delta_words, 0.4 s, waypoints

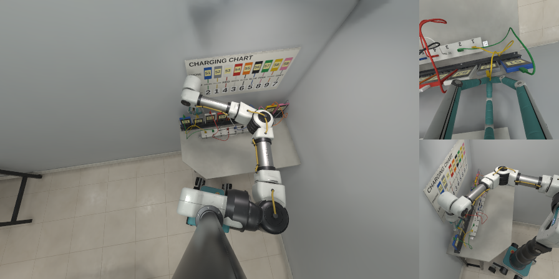R -84 902 535, 1 100 7, -84 -3 54, 0, tips 0 -4 200, 5 5 201, -5 4 200. Base. Camera 1079, 0 93 36, 100 0 0

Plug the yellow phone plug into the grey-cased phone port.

R left 2t500508497i492493497m507495497 B500500500
